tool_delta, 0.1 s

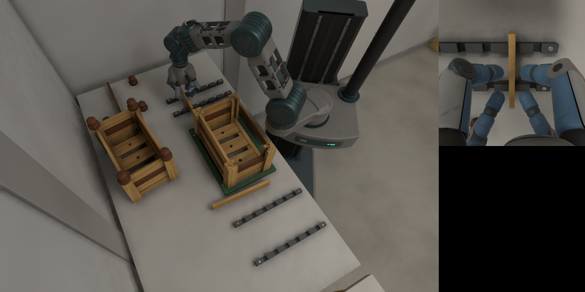R -139 903 802, 0 100 0, -96 0 30, 38, tips 0 -29 157, 29 0 158, 0 29 158, -28 0 157. Base. Camera 979, 1 86 51, 100 -1 0

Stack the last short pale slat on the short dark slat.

R500500518500500500499i500500500m500500500r500500500 B500500500
